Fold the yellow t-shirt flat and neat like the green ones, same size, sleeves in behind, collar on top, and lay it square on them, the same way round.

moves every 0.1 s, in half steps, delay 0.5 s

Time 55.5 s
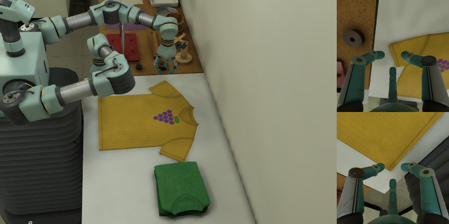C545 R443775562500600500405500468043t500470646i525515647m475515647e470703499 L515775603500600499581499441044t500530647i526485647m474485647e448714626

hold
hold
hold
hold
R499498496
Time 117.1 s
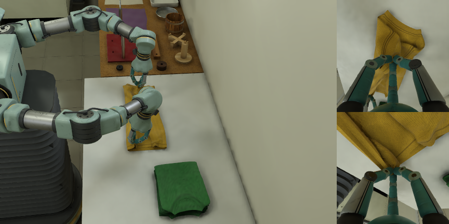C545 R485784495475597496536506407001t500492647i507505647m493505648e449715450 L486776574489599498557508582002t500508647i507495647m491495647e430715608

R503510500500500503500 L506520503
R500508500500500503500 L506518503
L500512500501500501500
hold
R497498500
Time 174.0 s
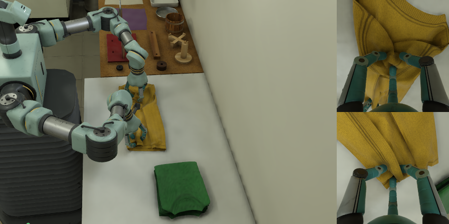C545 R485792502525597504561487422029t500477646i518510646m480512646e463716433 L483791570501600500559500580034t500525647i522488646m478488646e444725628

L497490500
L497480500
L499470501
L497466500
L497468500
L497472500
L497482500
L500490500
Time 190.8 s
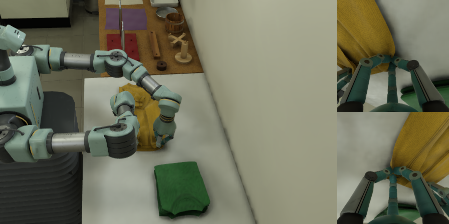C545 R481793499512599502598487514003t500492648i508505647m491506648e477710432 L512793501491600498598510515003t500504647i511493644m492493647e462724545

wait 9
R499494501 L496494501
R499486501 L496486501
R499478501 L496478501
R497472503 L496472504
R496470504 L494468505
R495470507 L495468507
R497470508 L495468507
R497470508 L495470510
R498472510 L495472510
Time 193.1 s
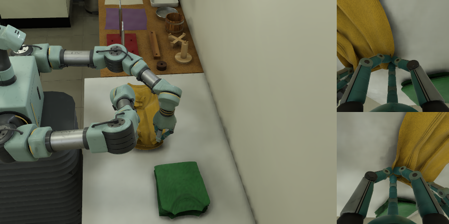C545 R481785500512599502598488514003t500492648i508504647m491506648e476704433 L512785503491600498598510515003t500504647i511493644m492493647e462718548

hold
hold
hold
hold
L494498503
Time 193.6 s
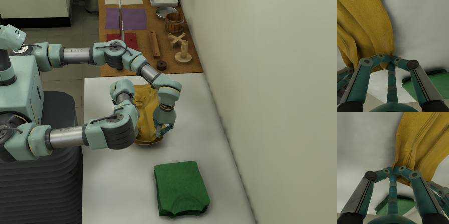C545 R481781502512599502598487514003t500492648i508504647m491506648e476702434 L512781504490600498598510515003t500504647i511493644m492493647e462716550

hold
hold
hold
hold
hold
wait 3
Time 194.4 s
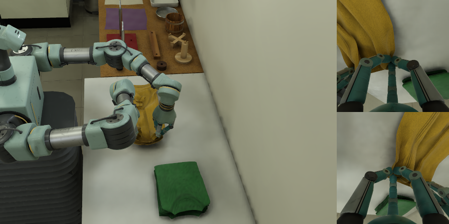C545 R481781502512599502598488514003t500492648i508504647m491506648e476702434 L511781505490600498598510515003t500504647i511493644m492493647e462716550

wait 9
R497490503499500499500 L496490504497500500500
R495480507496500498500 L495480507
R495472513494500500500 L495472513494500500500
R495468515493500498500 L494468514493500498500
R496466517492500500500 L492466518490498498500
R495464518490500498500 L494464520490498498500
R495464521490500498500 L493464522490500498500
R493464522490502498500 L492464524490500498500
R493464525490502498500 L490464525490500498500
R493466528490502498500 L492466527489500500500
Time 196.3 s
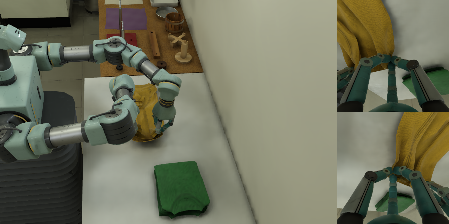C545 R480777504513599498598487515003t500492648i508504647m491506648e474697439 L511777507491599494598510514003t500504647i511493644m492493647e461713555

R493468528490500498500 L492468527489500500500
R495470527490500498500 L492470529492498500500
R493472525490500498500 L492472527492498500500
R493476525493500498500 L490476525493500498500
R493480522493500498500 L491480522493500498500
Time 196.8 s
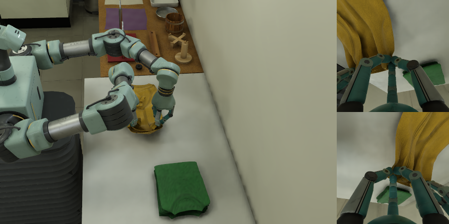C545 R479769509514599490598488515003t500492648i508504647m491506648e471691448 L510769511493599486599509514003t500504647i511493644m492493647e459710565

R494484520 L492484518494500500500
L497488511
R497494503
hold
L497498497
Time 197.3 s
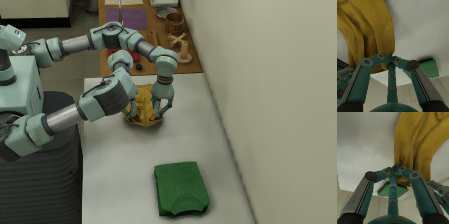C545 R478763515515597483598487516003t500492648i508504647m491506648e467686458 L509763518493598479599510514003t500504647i511493644m492493647e456709573

hold
hold
hold
R497498497
L497498497
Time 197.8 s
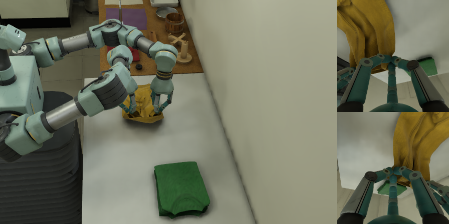C545 R478762517516597482598487516003t500492648i508504647m491506648e466686460 L508762520493597477598510514003t500504647i511493644m492493647e455708575

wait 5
B500502500
B500510500
B500522500
B500536500
R495498510497500500500 B500547500
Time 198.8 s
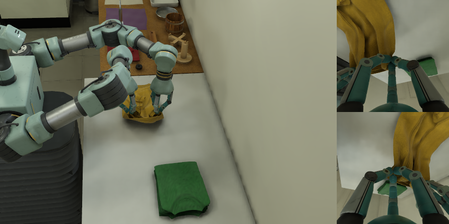C545 R478762517516597482598487516003t500492648i508504647m491506648e467686460 L508762519493597477598510514003t500504647i511493644m492493647e456708575

R495498510 B500556500
B500561500
B500564499
B500562499
B500557500
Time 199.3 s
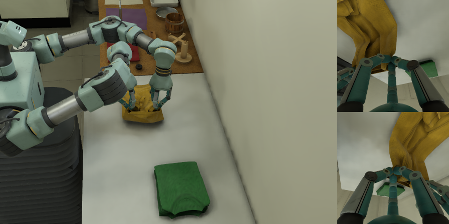C545 R476762529515597482598487516003t500492648i508504647m491506648e464686473 L506762532493597478598510514003t500504647i511493644m492493647e453708588

B500549500
B500539500
B500527500
B500513500
hold
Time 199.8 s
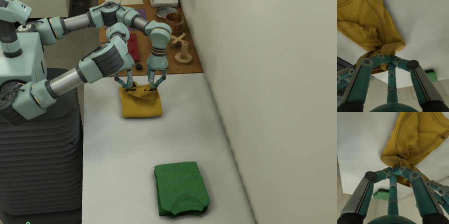C545 R471762561515597481598488516002t500492648i508504647m491506648e460686504 L502762564493597477599510514003t500504647i511493644m492493647e449708618

hold
hold
hold
hold
hold
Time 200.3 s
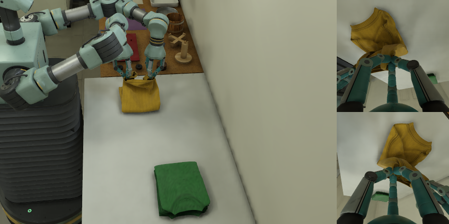C545 R469762573515597481598488516002t500492648i508504647m491506648e458686515 L500762575493597477598510514003t500504647i511493644m492493647e447708630

hold
hold
hold
hold
hold
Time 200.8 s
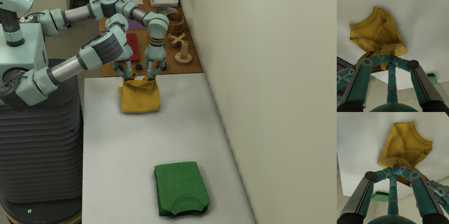C545 R469762572515597481598488516002t500492648i508504647m491506648e458686516 L500762575493597477599510514003t500504647i511493644m492493647e447708630

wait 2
R499500501497500500500 L497500503496500498500
R497504506496500498500 L495504507490500498500
R495508510493500498500 L495510513487500498500
R494512511490500498500 L495512513485500498500
R495514513490500498500 L495514513482498498500
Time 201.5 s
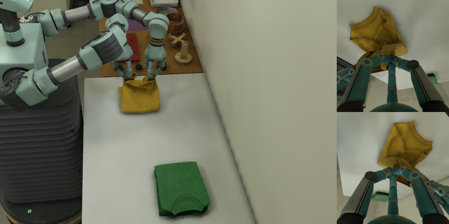C545 R469762572515597481598488516002t500492648i508504647m491506648e458686515 L500762575493597477599510514003t500504647i511493644m492493647e447708630

R495516513490502498500 L494514514479498498500
R495516513489502497500 L494518517478498496500m522516484
R495518513487502498500 L495518515478498496500
R495520513487500498500 L494520514478498496500
R495522513487500498500 L494522514478500496500
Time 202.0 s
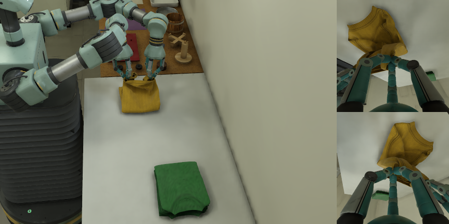C545 R469764574516596476598488516002t500492648i508504647m491506648e456687521 L500764577495595469599510513003t500504647i511493644m492493647e445713637

R497522511486500497500 L494524514475500496500
R497522511486500497500 L497524514475498496500
R495524510487500498500 L495526513475498496500
R495526510489500497500 L497526511478498496500
R497524508489502497500 L494532514477498499500
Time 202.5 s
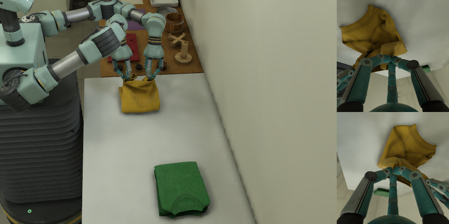C545 R469768577517593467598488517002t500492648i508504647m491506648e454690531 L499768580497588453599510513003t500504647i511493644m492493648e441723647

R496492501503500500500 L499494499499500499500 B500500500
hold
R500480494
hold
hold
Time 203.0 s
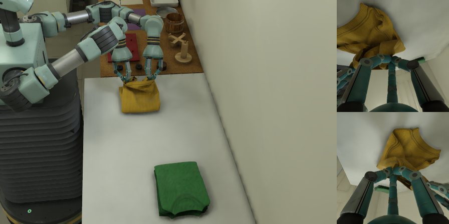C545 R468774579519589458598488517002t500492648i508504647m491506648e450694541 L499771581501580441599508512002t500504647i511493644m492493648e438730652

hold
R499498499
hold
hold
hold
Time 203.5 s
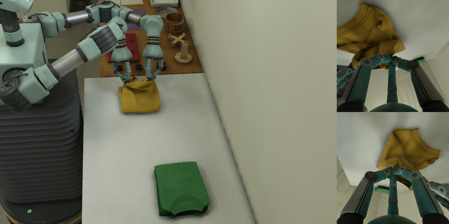C545 R468773579518590460598488517002t500492648i508504647m491506648e451693538 L499770581501580440599507512002t500504647i511493644m492493648e438730652

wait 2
Re501504504 Le503500494
R499500499e504500504 Le503496494
Re505498506 L497502500e503492494
Re507496507 Le503488494
Re507496507 Le502488493
Re508494509 Le503486494
Re508494509 Le502486493
Re508494509 Le502486493
Re508496509 Le502486493
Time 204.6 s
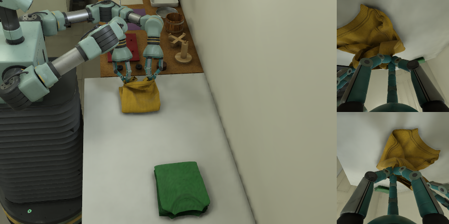C545 R468773579518590460598488517002t500492648i508504647m491506648e452692538 L499771582501580440599508512002t500504647i511493644m492493648e438728652

Re507494510 Le503484492
Re507494510 Le503482492
Re505494509 Le502484490
R497498497500500500500e505494509 Le502484490
Re505494509 Le500482489
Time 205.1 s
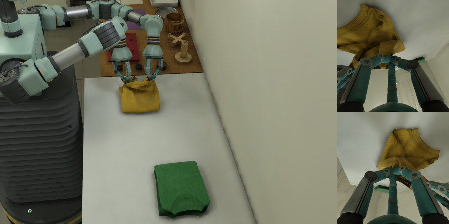C545 R468773579518590460598488517002t500492648i508504647m491506648e454689539 L499771581501580440599508512002t500504647i511493644m492493648e437725652

Re504492510 L499496499e502478487
R499496499e502492509 L499496499e502480487
Re501496507 Le502484490
Re501500504 Le502490490
L497496497
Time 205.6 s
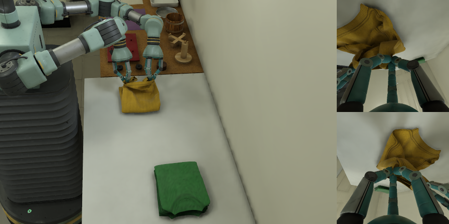C545 R468773579518590459598488517002t500492648i508504647m491506648e455686541 L499771581501580440599508512002t500504647i511493644m492493648e437720651

hold
L497496497
hold
hold
hold
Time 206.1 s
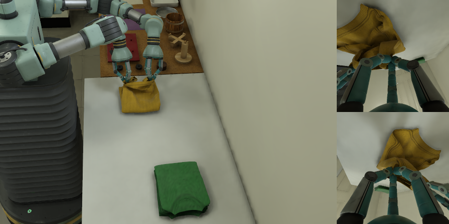C545 R468773579518590460598488517002t500492648i508504647m491506648e455684542 L499771581501580440599508512002t500504647i511493644m492493648e437717650

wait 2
Le507484496
Le509470498
Le511454498
Le516452494
Le516452491
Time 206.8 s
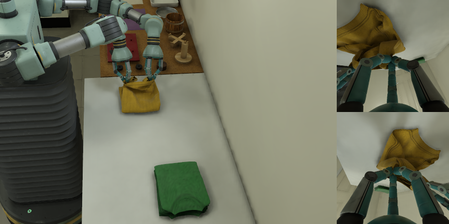C545 R468773579518590460598488517002t500492648i508504647m491506648e455684542 L499771581501580440599507512002t500504647i511493644m492493648e437717650

Le516454488
Le512452486
Le515456484
Le515458481
R497500497 Le513472482
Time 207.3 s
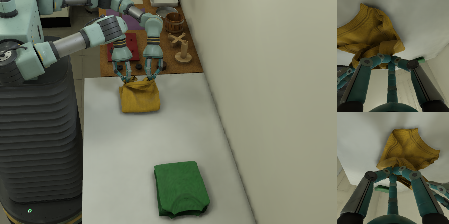C545 R468773579518590460598488517002t500492648i508504647m491506648e455685542 L499771581501580440599508512002t500504647i511493644m492493648e438707650

hold
hold
hold
hold
hold
